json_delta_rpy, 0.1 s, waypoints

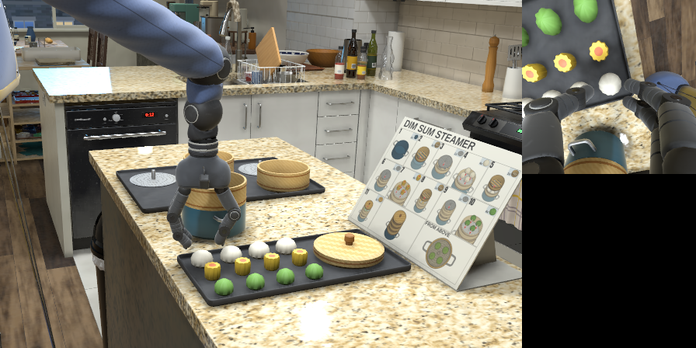R 619 -483 72, 0 -1 -100, -99 13 0, 47, tips 0 -35 177, 15 33 179, -15 34 178. Base. Camera 502 -1705 583, 18 94 -29, 98 -18 3

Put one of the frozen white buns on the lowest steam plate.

{"arm": {"position": {"x": -0.6, "y": 1.9, "z": -21.0}, "thumb": {"thumb_x": 0.0, "thumb_y": 0.2, "thumb_z": -0.1}, "index": {"index_x": 0.0, "index_y": -0.7, "index_z": -0.1}, "middle": {"middle_x": 0.0, "middle_y": 0.1, "middle_z": -0.1}}, "base": {"forward": 0.0, "left": 0.6, "turn_left": 0.0}}
